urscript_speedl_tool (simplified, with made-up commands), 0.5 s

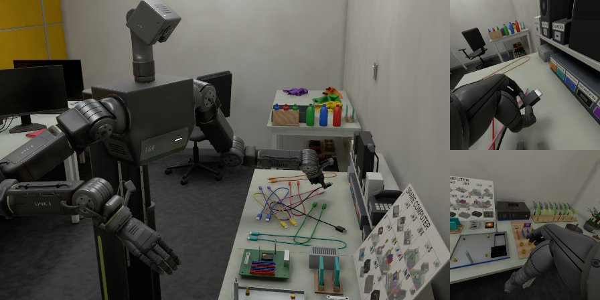R -153 550 918, 35 87 35, 71 0 -70, 81, tips 13 -10 103, 18 89 104, 3 90 105, -11 90 102, -24 88 86. L 395 754 1766, 44 90 -1, -2 0 -100, 7, tips 17 -25 91, 15 -53 92, 5 -38 53, -9 -35 47, -18 -35 43. Base. Camera 812, -1 31 95, 100 2 0

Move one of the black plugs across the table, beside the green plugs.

right: speedl(in_tool([0.001, 0.000, 0.000, 0.00, 0.00, 0.00]), a=5)
right: rq_move(0)
right: set_thumb([0.000, 0.000, 0.000])
right: set_index([0.000, 0.000, 0.000])
right: set_middle([0.000, 0.000, 0.000])
right: set_ring([0.000, 0.000, 0.000])
right: set_little([0.000, 0.000, 0.000])
left: speedl(in_tool([-0.036, -0.007, 0.080, 0.01, 0.01, -0.03]), a=5)
left: rq_move(255)
left: set_thumb([0.000, 0.000, 0.000])
left: set_index([0.000, 0.000, 0.000])
left: set_middle([0.000, 0.000, 0.000])
left: set_ring([0.000, 0.000, 0.000])
left: set_little([0.000, 0.000, 0.000])
set_base([0.000, 0.000, 0.000])
